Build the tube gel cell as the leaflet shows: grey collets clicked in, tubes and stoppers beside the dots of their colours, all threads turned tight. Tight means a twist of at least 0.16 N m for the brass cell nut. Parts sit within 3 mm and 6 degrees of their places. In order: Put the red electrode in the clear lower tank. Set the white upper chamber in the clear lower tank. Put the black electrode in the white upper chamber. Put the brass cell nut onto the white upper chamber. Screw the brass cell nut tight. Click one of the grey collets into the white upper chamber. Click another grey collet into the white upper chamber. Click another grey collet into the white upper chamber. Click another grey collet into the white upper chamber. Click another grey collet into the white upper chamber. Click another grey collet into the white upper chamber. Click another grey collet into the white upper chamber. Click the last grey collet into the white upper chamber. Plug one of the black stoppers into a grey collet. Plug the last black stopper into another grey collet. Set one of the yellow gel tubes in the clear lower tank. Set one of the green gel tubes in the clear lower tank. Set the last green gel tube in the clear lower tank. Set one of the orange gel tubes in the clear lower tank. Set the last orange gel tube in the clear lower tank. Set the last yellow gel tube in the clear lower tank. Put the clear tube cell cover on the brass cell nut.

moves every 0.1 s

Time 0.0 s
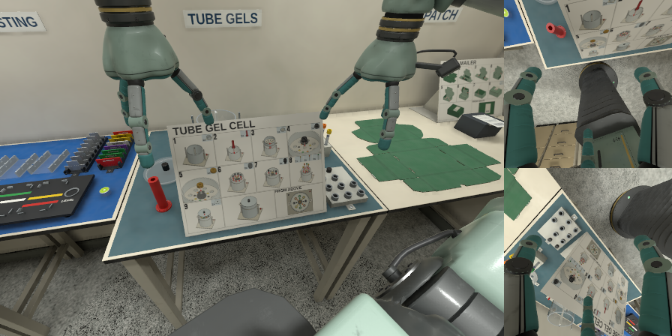C539 R559551350500600500416500446142t500418647i571541647m429541647e610513307 L462544329500600500584500554142t500582647i571459647m429459647e424503272 E468539

R500498498 L500499498
R500497498 L500497498
R500491498e499493502 L500492498e502494502
R500484498e499485502 L499483498e502486502
R499474498e499476501 L499475498e502477501
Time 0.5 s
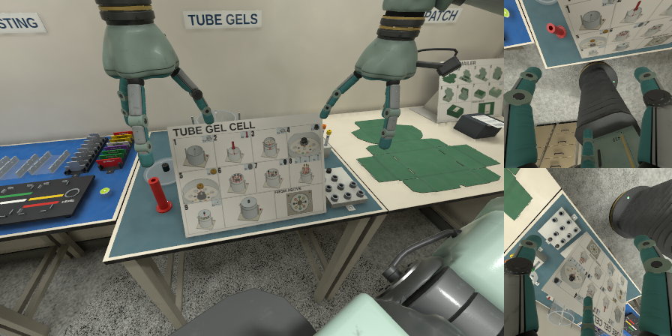C539 R559551350500600500416500446142t500418647i571541647m429541647e610513307 L462544329500600500584500554142t500582647i571459647m429459647e424502272 E468539

R499468498e497470500 L499468498e504473501
R499467498e497469500 L500468498e505472501
R500468498e498470501 L500468498e505472501
R500472499e499473502 L500472498e503474502
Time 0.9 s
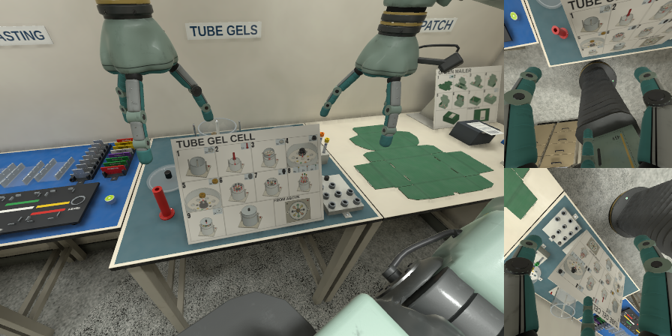C539 R558549350500600500416500446142t500418647i571541647m429541647e610512307 L462542329500600500584500554142t500582647i571459647m429459647e425502271 E468539

R500473499e499474502 L500473498e502474502
R500473499e499474502 L500473498e502475502
R500472498e499474501 L499472498e502475502
R500472498e499474502 L499473497e502475502
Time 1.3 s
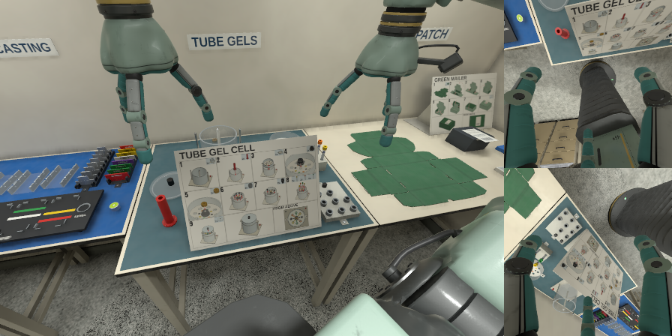C539 R559550350500600500416500446142t500418647i571541647m429541647e609512307 L462542329500600500584500554142t500582647i571459647m429459647e425502271 E468539

R500473497e499475502 L499474497e501475502
R499474498e500475502 L500475497e501476502
R499478498e501478503 L500478498e499478503
R500485498e501485504 L500485498e499485504
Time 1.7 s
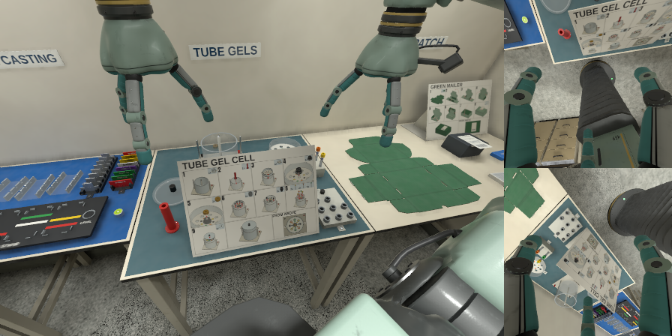C539 R559550350500600500416500446142t500418647i571541647m429541647e610512307 L462543328500600500584500554142t500582647i571459647m429459647e425502271 E468539

R500493498
hold
hold
hold
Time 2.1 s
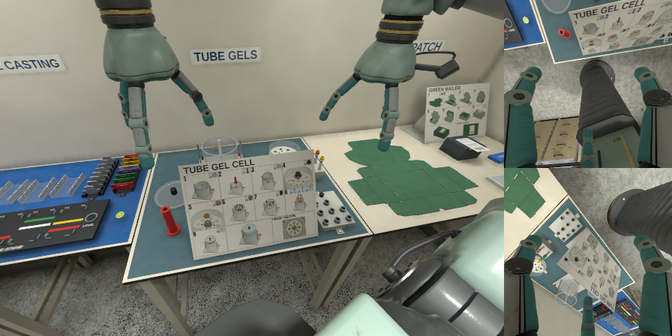C539 R559552350500600500416500446142t500418647i571541647m429541647e610514307 L462545329500600500584500554142t500582647i571459647m429459647e424503272 E468539

hold
hold
B501498499
B502492495
